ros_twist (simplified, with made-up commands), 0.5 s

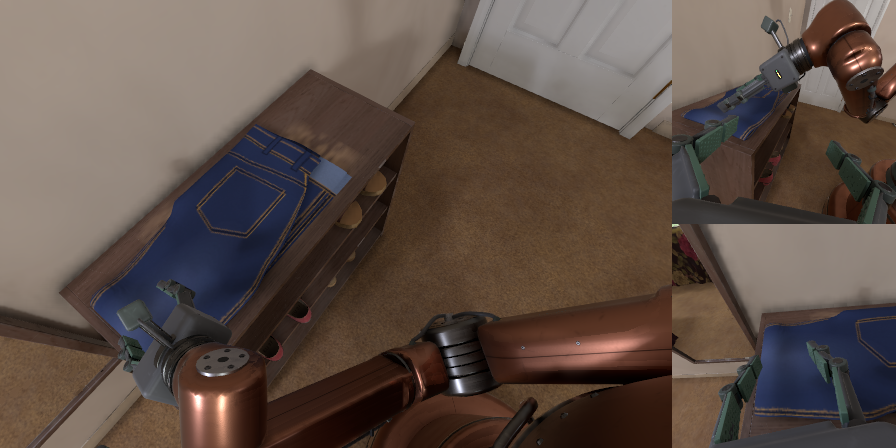R 692 91 713, 78 6 -62, 16 -98 11, 80. L 522 204 733, 25 -93 -27, -97 -22 -11, 138. Camera 402 16 1232, 27 -37 -89, -81 -59 0

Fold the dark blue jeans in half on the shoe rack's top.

right_twist: {linear: {x: 0.014, y: 0.023, z: 0.001}, angular: {x: 0.00, y: 0.03, z: 0.01}}
right_gripper: {position: 0.080}
left_twist: {linear: {x: 0.000, y: 0.001, z: 0.000}, angular: {x: 0.00, y: 0.00, z: 0.00}}
left_gripper: {position: 0.138}
